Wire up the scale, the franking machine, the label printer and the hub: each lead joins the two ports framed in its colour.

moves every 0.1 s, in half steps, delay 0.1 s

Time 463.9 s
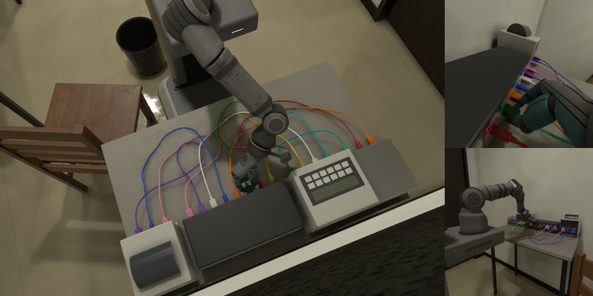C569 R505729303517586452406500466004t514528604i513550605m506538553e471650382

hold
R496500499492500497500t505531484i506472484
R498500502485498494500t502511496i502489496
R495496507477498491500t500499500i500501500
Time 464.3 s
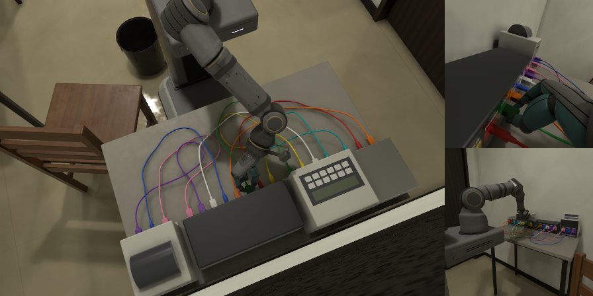C569 R505728303519584449406500465005t514527604i513550605m506538553e470649383

R494490513477498491500
R491470519i500501500
R488448525492500497500t500500499
R484426538t500497500i500503500
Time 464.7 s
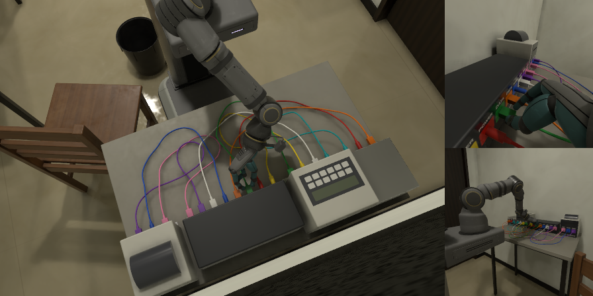C569 R504724306523577441407500464007t515526604i513552605m506538553e468643384

R478414553t499490500i499510500m500498503e462420539
R471412573t499485501i500516501m500500505
R466414584t499483500i500518500m500500505
R466426582t499487500m499500505
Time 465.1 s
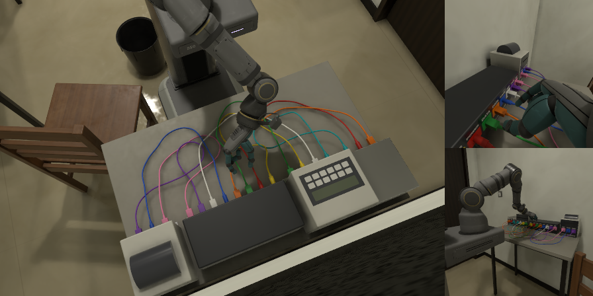C569 R500709317523577440407500464028t513512604i513568606m506537557e461628393

R472440571m499500504
R480458552m500500503
R487470534m500500502
R491484519
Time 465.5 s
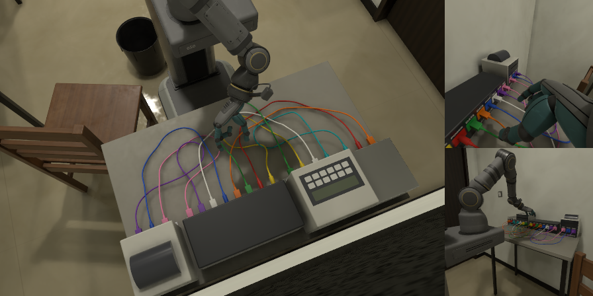C569 R496700327523577440407500464038t513505604i513574605m505537561e459619402

hold
hold
hold
hold
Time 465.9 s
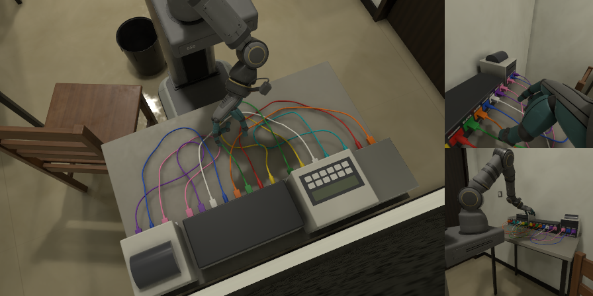C569 R495699329523577441407500464039t513504604i513574605m505537562e458617404

hold
hold
hold
hold
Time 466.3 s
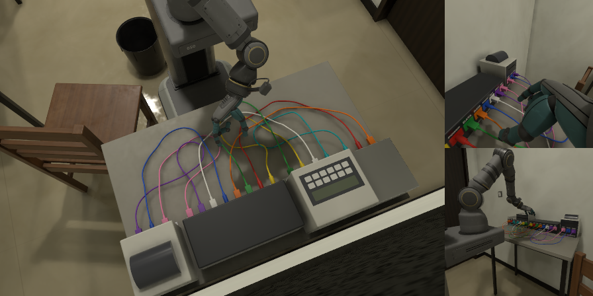C569 R495699329523577441407500464039t513504604i513574605m505537562e458617404

hold
hold
hold
hold
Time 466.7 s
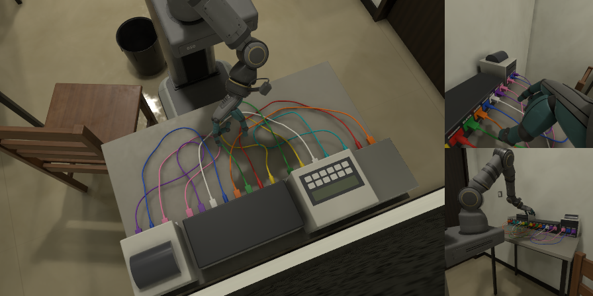C569 R495699329523577441407500464039t513504604i513574605m505537562e458617404

done
